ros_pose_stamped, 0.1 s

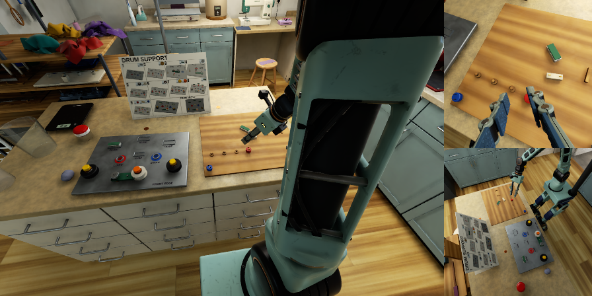R 473 -59 120, 38 28 -88, 59 -81 0, 34. Base. Camera -2 123 611, 66 -10 -74, -15 -99 0
pose: {position: {x: 0.4734, y: -0.0586, z: 0.1198}, orientation: {x: -0.922, y: -0.301, z: -0.232, w: 0.077}}
gripper: {position: 0.0341}
base: {forward: 0.0000, left: 0.0000, turn_left: 0.000}

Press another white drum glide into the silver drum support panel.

pose: {position: {x: 0.4614, y: -0.1114, z: 0.1208}, orientation: {x: -0.933, y: -0.265, z: -0.233, w: 0.064}}
